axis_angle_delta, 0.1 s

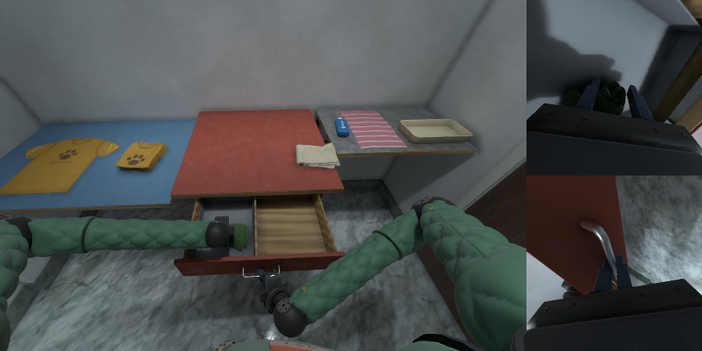R 395 -9 43, 72 34 -61, -65 0 -76, 10. L 593 132 34, 57 -1 -82, 82 0 57, 49. Base. Head -3 45. Camera 143 -2 809, 70 -4 -71, -5 -100 0

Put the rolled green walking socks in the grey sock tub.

right position: -0.1 -0.2 0.2; gripper: 0.0
left position: -0.9 0.7 1.5; rotation: 0.93 0.24 0.28 0.2; gripper: 5.0
base: 0.0 0.0 0.0
